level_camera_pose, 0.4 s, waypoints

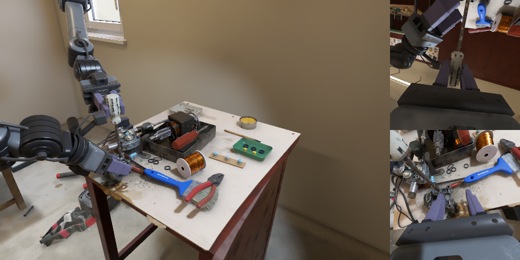R -194 382 524, 46 70 55, 76 2 -65, 50. L -202 251 578, 56 25 -79, 81 2 58, 28. Base. Camera 440, 0 47 88, 100 -1 0
R452596381546570555576502435050 L449563395556525421581502558028 B500500500

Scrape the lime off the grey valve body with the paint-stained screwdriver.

R451597381546571553575500434050 L447564393557526422581500558000
